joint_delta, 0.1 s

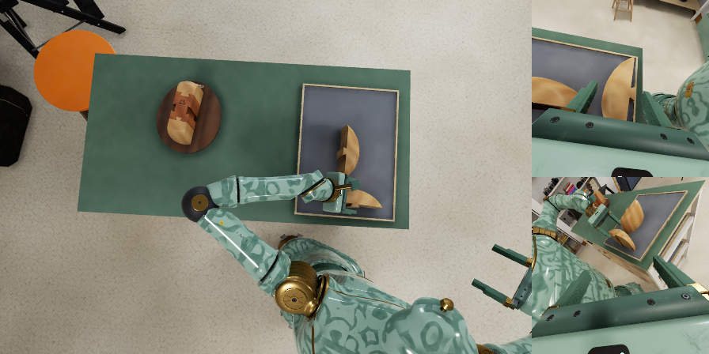R joints 45 53 8 139 -94 104 -19, 324 -178 287, 13 84 -52, 89 -33 -31, 110. L joints 124 78 -121 141 -90 44 -31, 367 164 125, 20 -68 -70, -96 -29 0, 78. Torso joints 293. Base. Camera 205 389 1171, 10 4 -99, 42 -91 1

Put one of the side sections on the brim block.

R500500501500500500500500 L467472489494461455541500 B500500500
